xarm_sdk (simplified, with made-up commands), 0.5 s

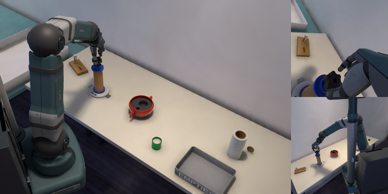R 369 431 200, 0 0 -100, 60 80 0, 33, tips 15 14 125, 15 80 125, 6 44 74. Base. Camera 29 -733 1050, 34 66 -67, 91 -42 4
arm.set_servo_cartesian([368.6, 431.2, 199.6, -179.9, 0.0, 142.8])
arm.set_gripper_position(292)
arm.move_thumb(14.8, 13.7, 124.5)
arm.move_index(15.0, 79.9, 125.1)
arm.move_middle(6.2, 43.7, 74.1)
base.move(0.0, 0.0, 0.0)

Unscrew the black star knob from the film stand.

arm.set_servo_cartesian([362.8, 430.9, 199.5, -179.9, 0.0, 143.3])
arm.set_gripper_position(289)
arm.move_thumb(14.1, 14.5, 123.7)
arm.move_index(15.0, 80.7, 125.0)
arm.move_middle(6.3, 43.9, 73.4)
